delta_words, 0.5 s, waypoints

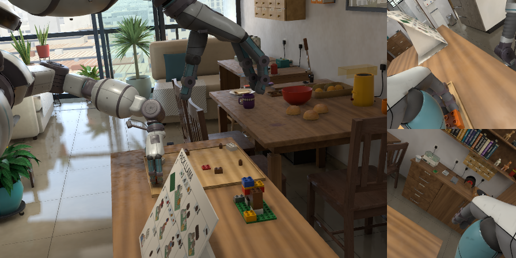R 41 181 828, 0 100 0, 98 0 21, 119, tips 21 -14 152, 30 130 154, 6 130 155. L -190 654 1506, 0 100 -1, -16 1 99, 26, tips 21 -33 153, 33 -79 154, 9 -80 154. Base. Camera 684, -2 30 95, 100 7 0

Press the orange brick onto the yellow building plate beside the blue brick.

R right 0t500500500 L right 21 up 40 near 14 close 15t502473492i498514495m499512495 B500500500
